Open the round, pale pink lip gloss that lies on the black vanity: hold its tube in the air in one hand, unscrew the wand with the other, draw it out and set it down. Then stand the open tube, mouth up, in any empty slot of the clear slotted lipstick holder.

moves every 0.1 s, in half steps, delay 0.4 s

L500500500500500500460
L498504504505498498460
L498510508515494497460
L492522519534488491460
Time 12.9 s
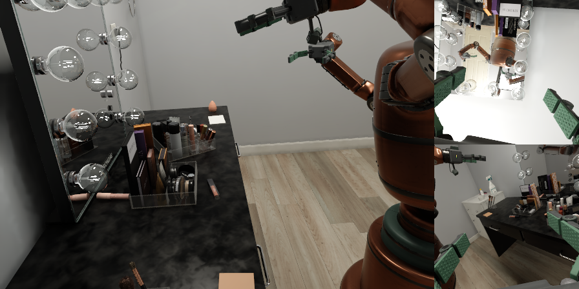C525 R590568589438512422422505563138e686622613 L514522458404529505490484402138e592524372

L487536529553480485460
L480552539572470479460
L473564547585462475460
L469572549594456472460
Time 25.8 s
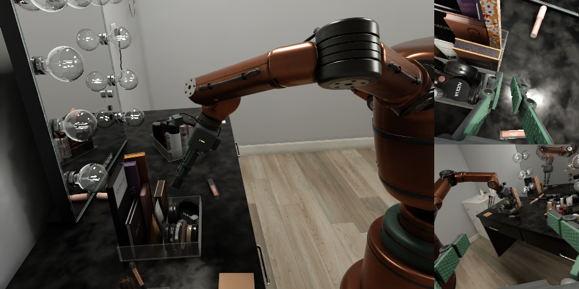C525 R590568589438512422422505563138e686623614 L468617453449586498498502600021e554531393

L424500537495506506500e453550546
L415506525495508506500e458548546
L406510516495508506500
L396516504495508506500
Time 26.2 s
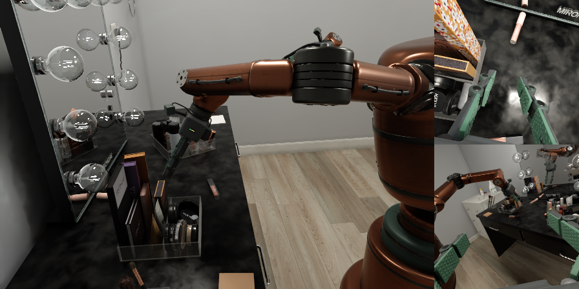C525 R590568589438512422422505563138e686622614 L460615464447585498503505600046e545541399

L391518497495508506500
L389520487495506506500
L397520485495506504500
L420518485497504505500
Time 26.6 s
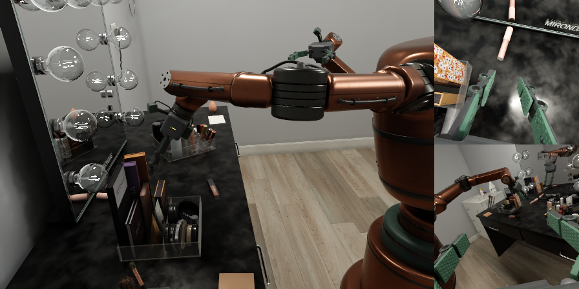C525 R590569589438512422422506563138e686623614 L444616468445583497507508599046e538550408

L443512488
L471504491
L488500493
hold
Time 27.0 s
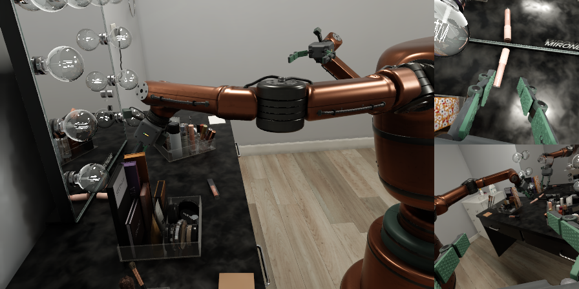C525 R590569589438512422422506563138e686623614 L425620467444583497511511599046e532559418

L501500498499500502500
hold
hold
L498504499500500500490
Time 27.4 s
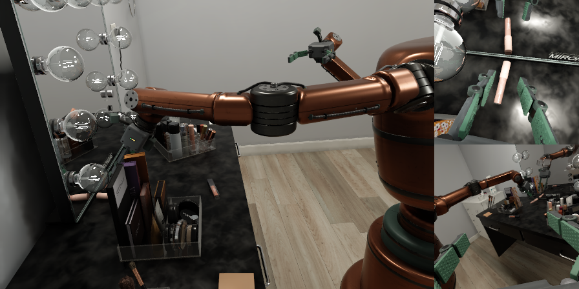C525 R590568589438512422422506563138e686623614 L420621465442582497511512599046e531560420

L496514498
L493528496
L488540496
L489544494500502500500
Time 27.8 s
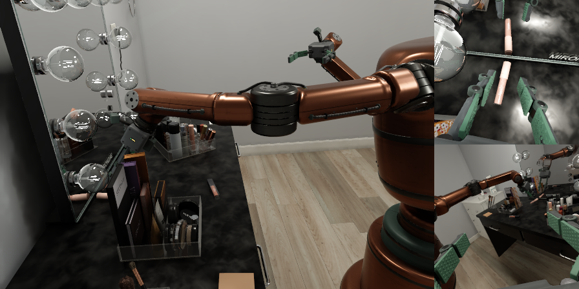C525 R590569589438512422422506563138e686623614 L420621465442581497511512599046e531560420

L491542495
L496534495
L499528497
L500520496
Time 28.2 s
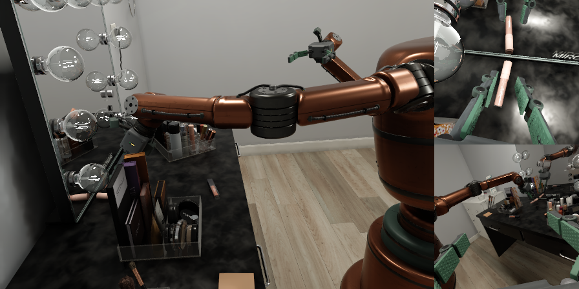C525 R590569589438512422422506563138e686623614 L419626465442582497511512599036e530563422

L501514498
hold
hold
hold
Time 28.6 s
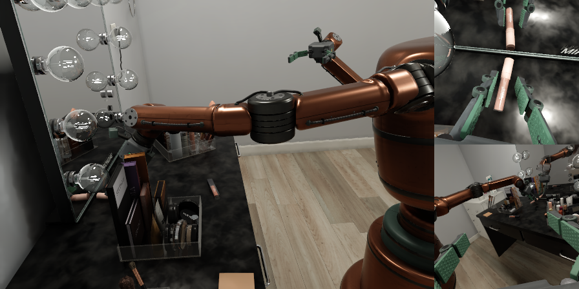C525 R590569589438512422422506563138e686623614 L418633464442582497512512598036e530566422

L500500500500500500473
hold
hold
hold
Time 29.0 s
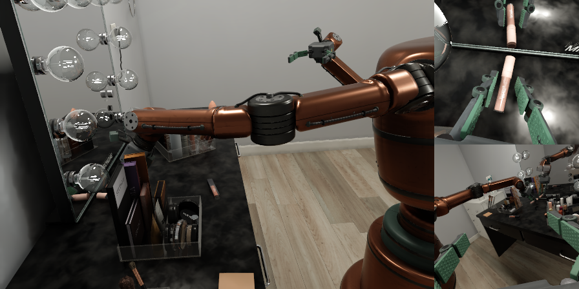C525 R590569589438512422422506563138e686623614 L418634464442581497512512598036e530566422

hold
hold
hold
hold
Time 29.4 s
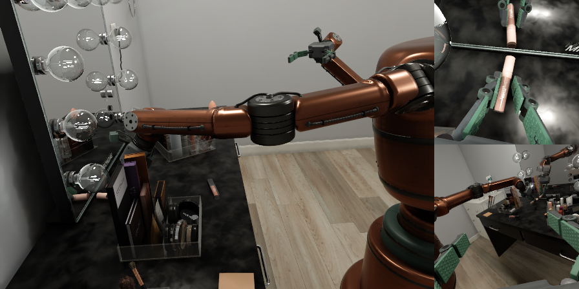C525 R590569589438512422422506563138e686623614 L417634464442581497512512598018e530567423

hold
hold
hold
hold
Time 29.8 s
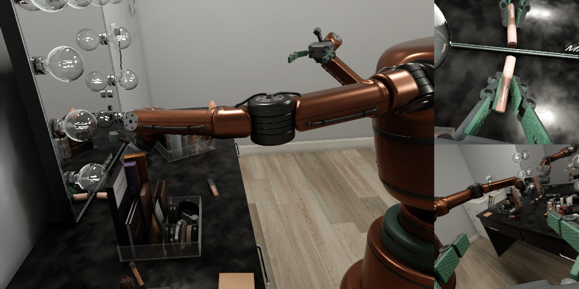C525 R590569589438512422422506563138e686623614 L418634464442581497512512598018e530567423

R500500500500500500460 L503490499
R500500500500500500460 L504482502
R500500500500500500460 L505466503
R496500498498500499460 L509452505
R478506495497504494460 L519438512
R448512491491508486460 L534432520499504497500
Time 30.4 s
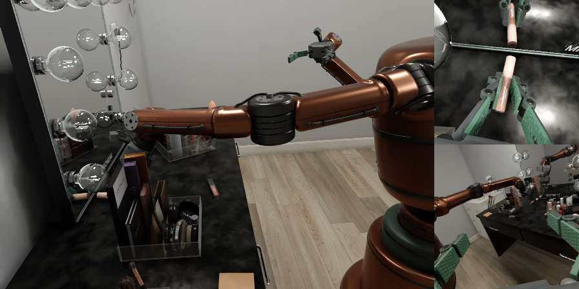C525 R589569589438512422422506563132e686623614 L418633464442581497512512598018e530566422

R406524485485512476460 L558430535497508494500
R372534478479518466460 L580430549497512489500
R347544469474522459460 L601434562496516486500
R337546462471528453462e415480480 L613438568495518484500
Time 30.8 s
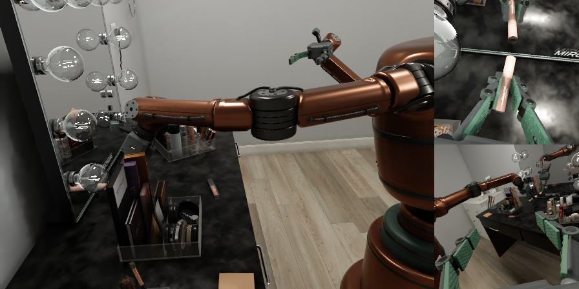C525 R586570588437512423424510564098e684622613 L421624466442581497513512598018e531561420

R338546456469530452500 L617444570493520483500
R344544452468532454500 L612450570494522481500
R358542448467532456500 L604456568496522482500
R369540445464534456500 L600458568496522482500
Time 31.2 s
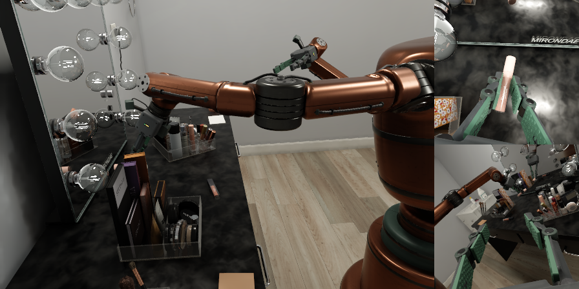C525 R561577583432517428436536568061e671619612 L437612476447585500522514597018e534553415

R382536440463534458500e434486463 L593464567497522485500
R393534437462536460500 L587470566497522485500
R405532432461536462500 L578476566497522485500
R414528428461536462500 L573480563497522485500
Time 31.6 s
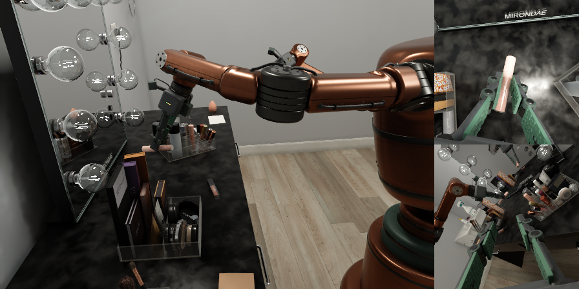C525 R535584574426523437463564567042e657615607 L455604488456590504536514592018e534549414

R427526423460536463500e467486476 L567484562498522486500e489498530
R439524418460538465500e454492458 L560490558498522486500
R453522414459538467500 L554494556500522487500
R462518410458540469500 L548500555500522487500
